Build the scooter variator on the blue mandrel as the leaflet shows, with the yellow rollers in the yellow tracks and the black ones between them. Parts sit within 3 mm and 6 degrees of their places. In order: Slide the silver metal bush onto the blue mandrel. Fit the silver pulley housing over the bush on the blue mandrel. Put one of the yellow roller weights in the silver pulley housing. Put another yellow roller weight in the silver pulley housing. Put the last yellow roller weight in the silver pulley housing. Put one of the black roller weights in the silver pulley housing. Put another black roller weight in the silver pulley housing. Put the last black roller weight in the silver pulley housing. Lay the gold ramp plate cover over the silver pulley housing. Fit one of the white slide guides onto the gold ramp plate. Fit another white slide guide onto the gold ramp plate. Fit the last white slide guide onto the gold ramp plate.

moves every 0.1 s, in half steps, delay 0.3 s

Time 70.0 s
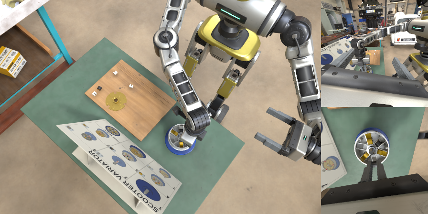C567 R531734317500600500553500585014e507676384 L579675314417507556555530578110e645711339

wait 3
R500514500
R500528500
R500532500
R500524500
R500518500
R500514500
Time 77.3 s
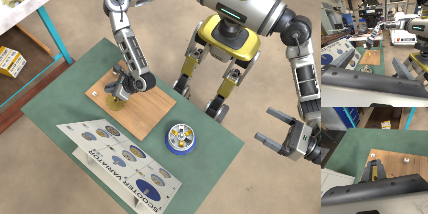C567 R450730367426564518524500597014e463665417 L579675314417507556555530578110e646711339

R593504433499472480500e535500461
R594500432499472480500 Le500504497
R593496431501472481500
R593498433502472480500
R593502433504470481500
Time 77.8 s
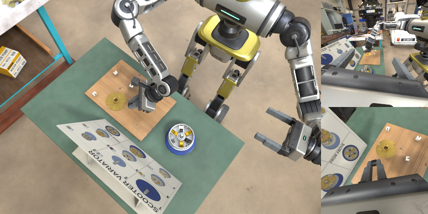C567 R478730346438578497494500600014e474663404 L579675313417507556555529578110e645712338

R593500431504470481500
R593500433504472481500
R589500435505472482500
R576504443505476486500
R561510455504482488500
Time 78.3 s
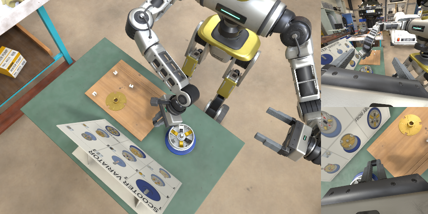C567 R501729329454588486470499595014e484665395 L579675314417507556555530578110e645711339

R538516473503488492500
R516520487
R505518496498498499500
R501510498
hold
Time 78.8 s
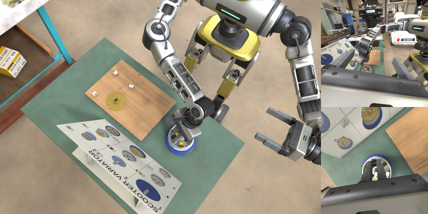C567 R517732317466593483454499589014e498669387 L579675314417507556555530578110e645711339

hold
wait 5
R500514500500494500500
R501528498500490500500
R501530498
R501526498500498500500
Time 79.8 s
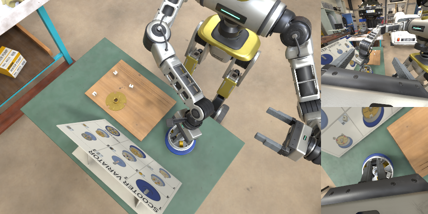C567 R517734317467593482453500588014e499671387 L579675314417507556555530578110e645711339

R500520500500498500500
R500516500
hold
hold
hold
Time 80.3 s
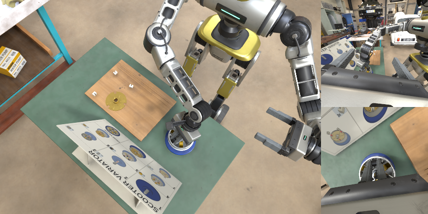C567 R518740316468593481449500586014e499674387 L579675314417507556555530578110e645711339

R500502500501500498503
hold
R501502498
R501500498
hold
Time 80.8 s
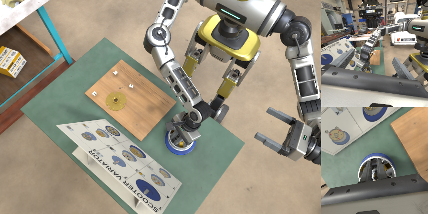C567 R518742316468593481449500586017e499674387 L579675314417507556555530578110e645711339

hold
hold
R502478501
R501454506499500502500
R478448524498504506500
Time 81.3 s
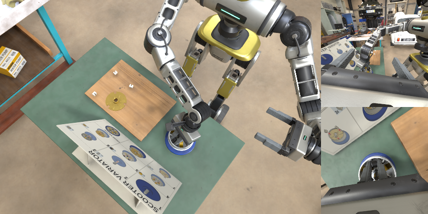C567 R518742316468593481449500586017e500675387 L579675314417507556555530578110e645711339

R452460544495508511500
R429482556492512514500
R416504561491514516527
R412514563493514517500
R411514565493512517500
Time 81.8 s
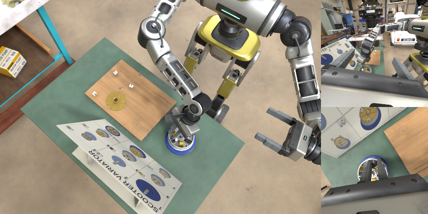C567 R513732321464591480451500587017e492668390 L579675313417507556555530578110e645711339

R412514563493512517500
R412514563493514517500
R412514563495514518500
R412514563496514517500e458498549
R413514561496512517500e465496546
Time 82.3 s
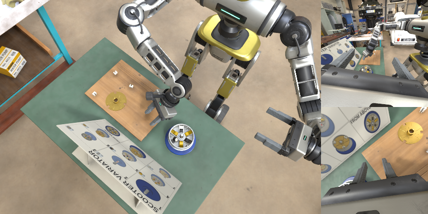C567 R490735339447582478462500593044e475666403 L579675314417507556555530578110e645711339

R416514561496512517500
R427512552497512515500
R442508540498510513500
R462506530499506509500
R475504519498504506500
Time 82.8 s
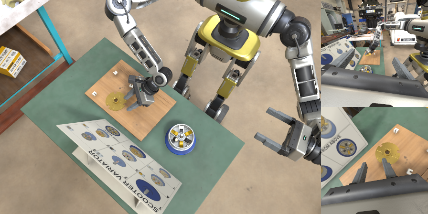C567 R466739356433572481474500596044e464666417 L579675314417507556555529578110e645712339

R486502510
R492502504
R496500502502500501500
hold
hold
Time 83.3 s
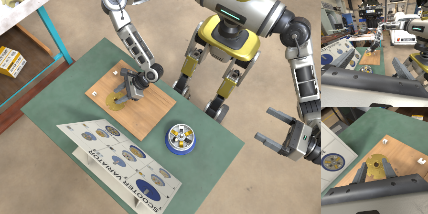C567 R456740363427566484479500598044e461667423 L579675314417507556555530578110e645712339

hold
hold
R517488490500500500524
R537476479e513486475
R556464469500500497500e525482461
R570460459e533482450
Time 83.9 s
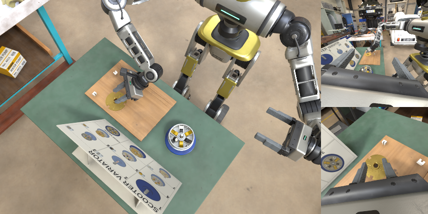C567 R456740364426566485479499598045e460667423 L579675314417507556555530578110e645712339

R579464453502498497500
R583472451
R588486451501500496500
R587492449501500496500
R587496449501498496500
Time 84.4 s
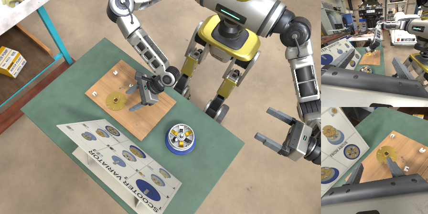C567 R476730352428567484478500598068e470664408 L579675314417507556555530578110e645712339

R587500449
R588500447500498497500
R589500450
R586500450501498496500
R580502451
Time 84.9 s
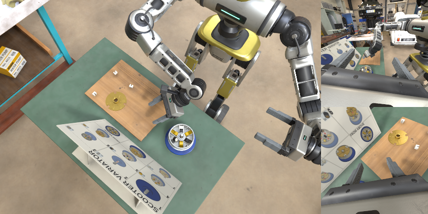C567 R497729339430570484478500598068e484667395 L579675314417507556555530578110e645712339

R565510463500498497500
R547518474
R525522486
R510520492
R502514497
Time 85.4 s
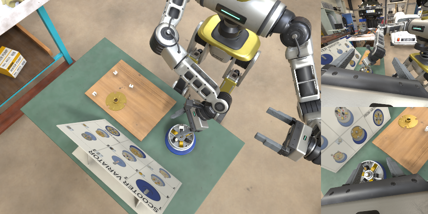C567 R518730326432572484477500597068e505671385 L579675314417507556555530578110e645712339

R500510500
hold
hold
hold
hold
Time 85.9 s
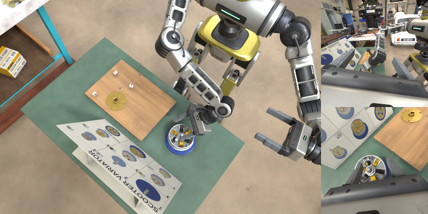C567 R521734325432572484477500597068e510674384 L579675314417507556555530578110e645712339

hold
R493510500
R487522498
R485524497501500498500
R488520499
R491514499
R494510498
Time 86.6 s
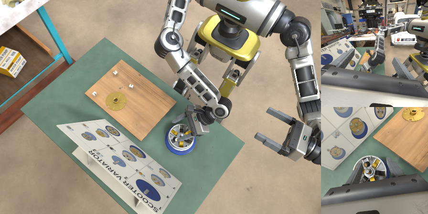C567 R518738325432572484476500597068e509676384 L579675314417507556555530578110e645712339

R495506497
R497506498
R496506499
R496506499
R493504500
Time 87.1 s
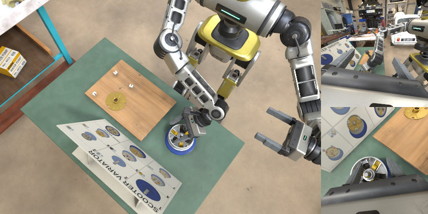C567 R517740324433572484476500597068e509677384 L579675314417507556555530578110e645712339

R494504501
hold
R497504500
hold
hold
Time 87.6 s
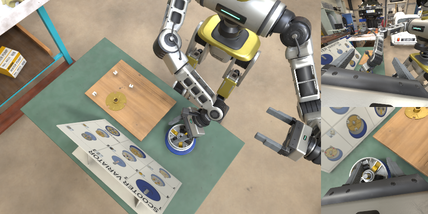C567 R516741324433572483476500597068e508678384 L579675314417507556555530578110e645712339

hold
R498502499
R500500500
R501498498
R504496498
R507490500
R510482502
R510482502
R510484502
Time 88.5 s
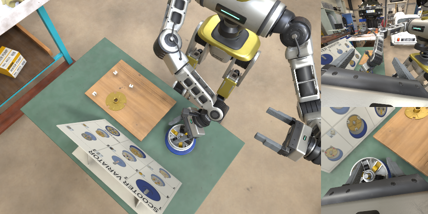C567 R516741324433572484476500597068e509678384 L579675314417507556555530578110e645712339

R508490503
R506494502
hold
hold
hold
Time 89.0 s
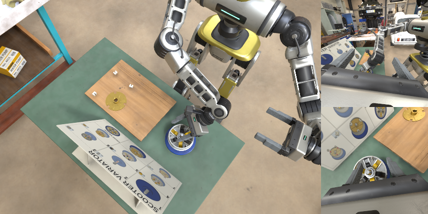C567 R519736324433572484476500597068e509675384 L579675314417507556555530578110e645712339

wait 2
R498478506
R490462515
R455474532499502502500
R421500547499502504500e419480529
R403512554499502504500e409486539
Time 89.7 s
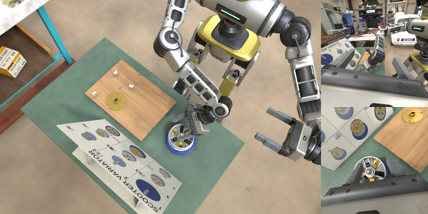C567 R519733325433572484476500597068e508674384 L579675313417507556555530578110e645712339

R404514557499502504476e412486546
R404516557
R404516557499502504500
R402514556499502504500
R403514554499502504500
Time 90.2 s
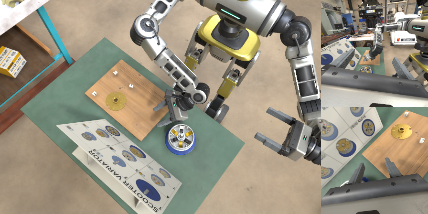C567 R497733339430570483477500597045e488669392 L579675314417507556555530578110e645711339

R405514556
R408514555500502503500
R418512548499502504500e457492558
R432510538e470490547 Le502496501
R452506527
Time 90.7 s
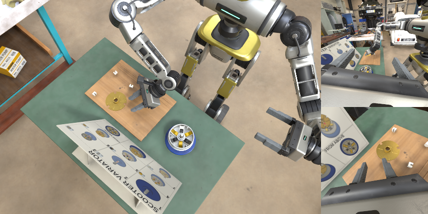C567 R471737355428567484478500598044e469667409 L579675314417507556555530578110e645711339

R470504518
R483502510
R491502506500500503500
hold
hold
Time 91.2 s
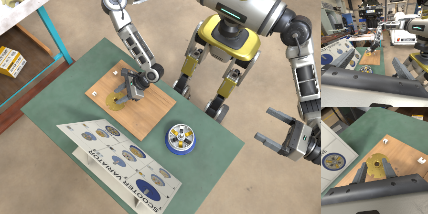C567 R457740363427566484479500598044e461666421 L579675314417507556555530578110e646711339

hold
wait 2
R496510499
R491522499
R488532496
R490532498
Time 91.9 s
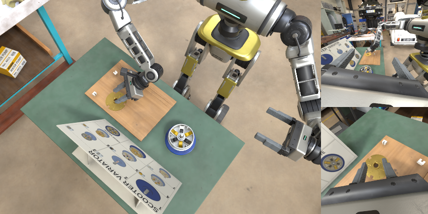C567 R456740364426565484479500598044e461666422 L579675314417507556555530578110e646711339

R491524499
R496518499
R498510499
hold
hold
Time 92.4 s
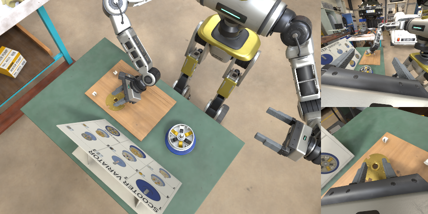C567 R453747363426565484479500598044e461671421 L579675314417507556555530578110e646711339

R500498500500500500460
R500500500500500500460
R500500500500500500471
hold
hold
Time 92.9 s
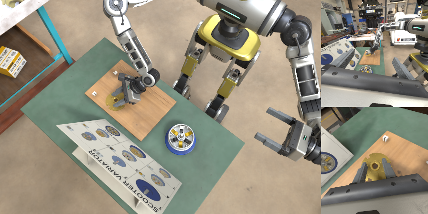C567 R453748363426565484479500598029e461671421 L579675314417507556555530578110e646711339

hold
R500474500
R502446497e493464510 Le501500498
R519424487498490499500e496448509
R542420475500480500500
R558440465500470500500
R570466456500464500500
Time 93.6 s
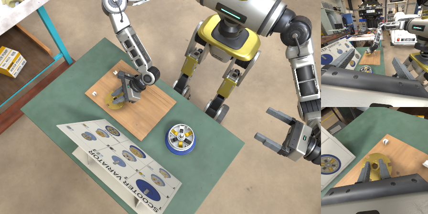C567 R453742363426566484479500598025e461667422 L579675314417507556555530578110e646711339

R574486454500462500500
R577494453500462500500e518490471
R577496456500462500500e518494471
R575498455500462500500e521492471
R575500455498460499500
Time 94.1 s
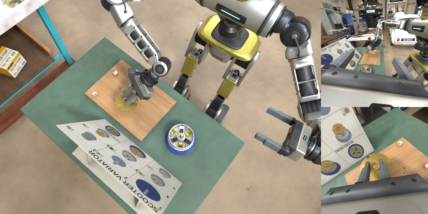C567 R469729353434566464453500588025e463660420 L579675314417507556555530578110e646711339

R575500455500460500500
R577496453500462500500
R575498455500462500500e520496475
R575498455498460499500e523496474
R575498455498462499500e522498476
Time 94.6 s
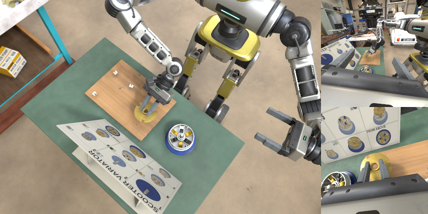C567 R490729340451566443424500565025e468658412 L579675314417507556555530578110e646711339

R575498455498462499500e526500474
R574498457500462500500e524500476
R566498461500466500500e522498479
R557500467498470499500e521504480
R542500475498478499500e514502488
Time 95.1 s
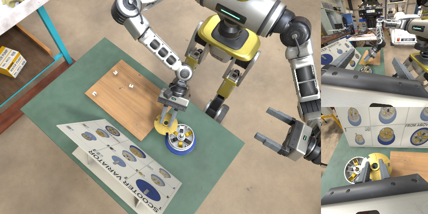C567 R510729327475566429406500534025e474658405 L579675314417507556555530578110e646711339

R526502484500486500500
R515504493500492500500
R508506496500496500500
hold
hold
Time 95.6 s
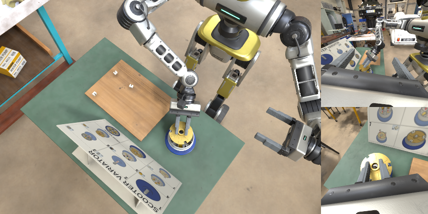C567 R524729319492566425401500510025e479658400 L579675314417507556555530578110e646711339

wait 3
R500508500
R500518500500498500500
R500520500
R500516500
R500516500
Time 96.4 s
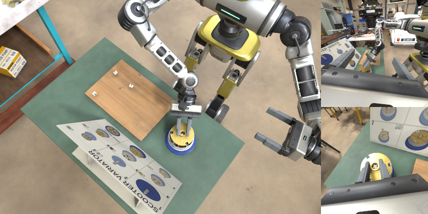C567 R525730318494566425400500508025e479659399 L579675314417507556555530578110e646711339

R500516500
R499514502
R499512502
hold
R500502500
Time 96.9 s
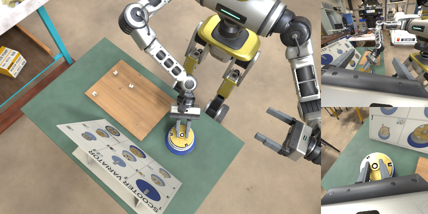C567 R525736318495566425400500507025e479664399 L579675314417507556555530578110e646711339

hold
hold
R500500500500500500513
Re505494496
hold
hold
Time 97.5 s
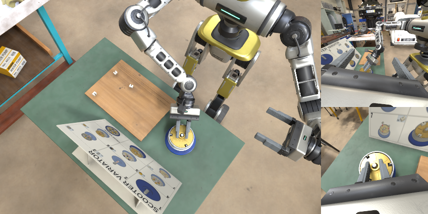C567 R525737318495566425400500507025e479665399 L579675314417507556555530578110e646711339

hold
hold
R499478509502502501500
R492458519502506501500
R473464525500518500500
R452484530503530500500e484486516
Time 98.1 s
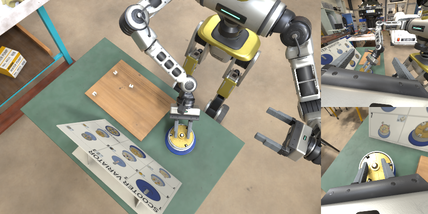C567 R525737318494566425400500507038e480664398 L579675314417507556555530578110e646711339

R444498531503536500500e490492510
R442504530503538500500e493500507
R442506530503538500500e493502507
R442506530503538500490
R442508530503538500500
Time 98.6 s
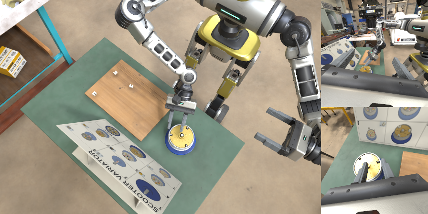C567 R516731325480567428404500527038e476659402 L579675314417507556555530578110e646711339

R443508529504538498500
R443508529504538498500
R443506529503538500500e493502507
R443506529501538498500e491500509
R443506529501538498500
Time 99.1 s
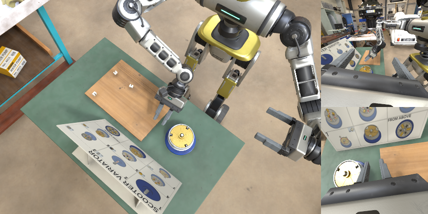C567 R500732334457569442419500559028e474661405 L579675314417507556555530578110e646711339

R442508530503538500500
R442506530501536498500
R443506529501536498500
R443506529502538497500
R443506529502538497500
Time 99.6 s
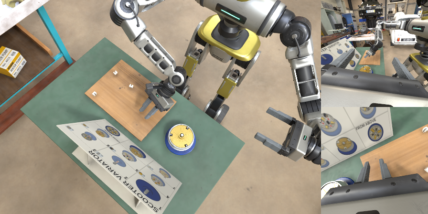C567 R485734342441571462445500584028e471663407 L579675314417507556555530578110e646711339

R442506530501538498500e492504511
R442508530501538498500e492502511 Le497500500
R442506530501538498500
R442506530500536497500
R445508530500536497500
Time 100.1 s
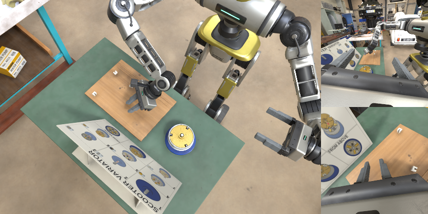C567 R469736350433573485478500598028e468665411 L579675314417507556555530578110e646712338

R443504529500538497500
R443506529500538497500
R442508530501536498500
R442506530501536498500
R443506529498538499500
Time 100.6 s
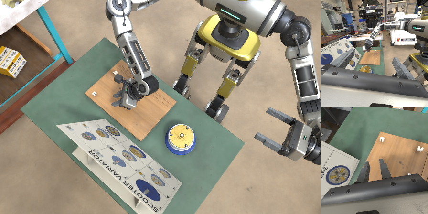C567 R452738360435575511517500599028e465668415 L579675314417507556555530578110e645711339

R446506528498536499500
R451506524500530497500
R460504519498524499500
R474502513498518499500
R484500509500512500500
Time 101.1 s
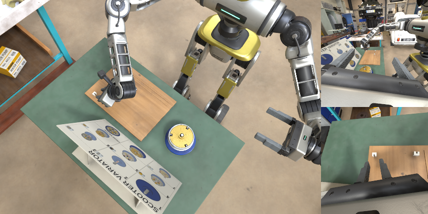C567 R437740368444576532549500587028e464671417 L579675314417507556555530578110e645711339

R491500506500506500500
R496502502
R497500500
hold
hold
